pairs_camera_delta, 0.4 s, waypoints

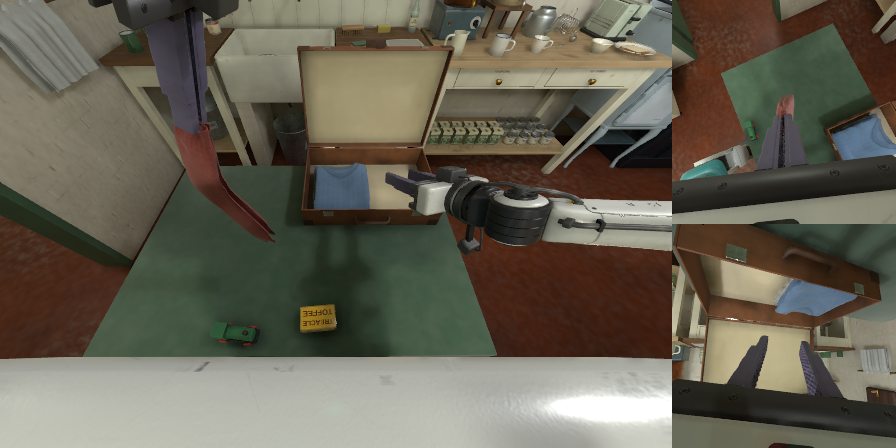R 153 -109 521, -33 -39 86, -94 18 -28, 50. L -168 -124 259, -40 43 81, 27 -79 55, 4. Base. Head 0 55. Camera 561, 0 -57 -82

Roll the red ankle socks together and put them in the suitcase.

R: position x=-70 y=-27 z=-42 rotation rx=+27.0 ry=-0.4 rz=-26.7 | L: position x=+0 y=+0 z=+0 rotation rx=+0.0 ry=-0.1 rz=-0.1 grip=-4
